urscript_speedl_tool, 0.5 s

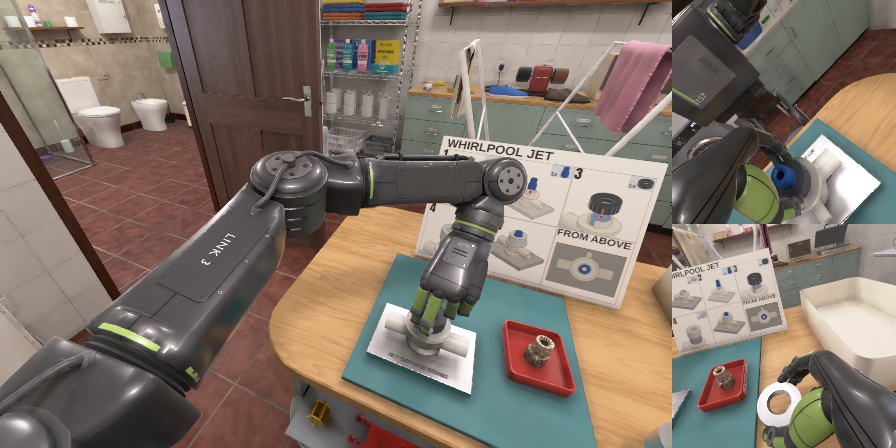R 411 409 131, -48 67 56, 76 0 65, 53, tips 15 11 125, 24 79 125, 6 79 125, -10 42 56, -22 42 51. L 154 385 314, 0 100 -1, 61 1 79, 43, tips 17 -18 124, 24 -75 126, 6 -76 125, -10 -43 56, -22 -42 51. Base. Camera 490, 0 56 83, 100 0 0

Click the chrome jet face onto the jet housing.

speedl(in_tool([0.212, -0.037, 0.012, 0.22, 0.00, -0.21]), a=5) # right
rq_move(154) # right
set_thumb([0.000, 0.000, 0.000]) # right
set_index([0.000, 0.000, 0.000]) # right
set_middle([0.000, 0.000, 0.000]) # right
set_ring([0.000, 0.000, 0.000]) # right
set_little([0.000, 0.000, 0.000]) # right
speedl(in_tool([0.001, 0.000, -0.009, 0.00, -0.01, -0.12]), a=5) # left
rq_move(65) # left
set_thumb([0.003, 0.052, 0.004]) # left
set_index([0.000, -0.044, 0.001]) # left
set_middle([0.000, -0.040, 0.002]) # left
set_ring([0.001, 0.007, 0.010]) # left
set_little([0.001, 0.004, 0.009]) # left
set_base([0.000, 0.000, 0.000])
